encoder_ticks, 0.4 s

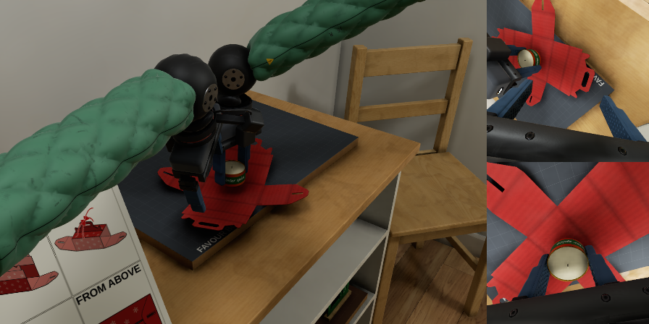R joints -48 140 32 101 -62 60 46, 797 -338 855, 1 0 -100, -15 -99 -1, 51. L joints 99 19 -91 100 93 -66 104, 741 -195 942, 15 -40 -90, -34 84 -43, 100. Torso joints 491. Camera 278 368 1410, 49 -70 -52, -82 -58 1
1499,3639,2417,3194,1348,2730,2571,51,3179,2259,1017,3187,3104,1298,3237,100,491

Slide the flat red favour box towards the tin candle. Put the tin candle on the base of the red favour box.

1482,3643,2410,3195,1340,2708,2576,45,3179,2259,1017,3187,3104,1298,3237,100,491
